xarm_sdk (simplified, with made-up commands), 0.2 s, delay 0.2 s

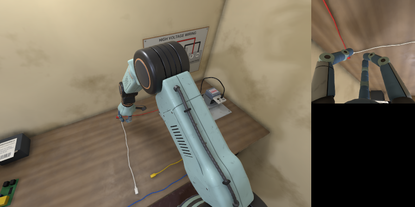R 576 16 81, 18 11 -98, -49 87 0, 26, tips 0 -36 146, 7 4 147, -13 14 153. Base. Head -33 45. Camera 39 165 742, 59 -39 -71, -55 -83 0
arm.set_servo_cartesian([575.6, 15.8, 81.4, 179.8, 12.3, -150.9])
arm.set_gripper_position(155)
arm.move_thumb(0.0, -35.5, 146.5)
arm.move_index(7.0, 4.3, 146.5)
arm.move_middle(-12.6, 14.4, 153.4)
base.move(0.0, 0.0, 0.0)
head.move(-33.5, 45.2)

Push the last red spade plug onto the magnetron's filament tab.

arm.set_servo_cartesian([583.9, 18.2, 75.8, 182.2, 8.2, -133.5])
arm.set_gripper_position(153)
arm.move_thumb(0.0, -35.1, 145.8)
arm.move_index(6.7, 4.2, 146.4)
arm.move_middle(-12.6, 14.2, 153.2)
base.move(0.0, -0.1, 0.0)
head.move(-33.4, 45.2)
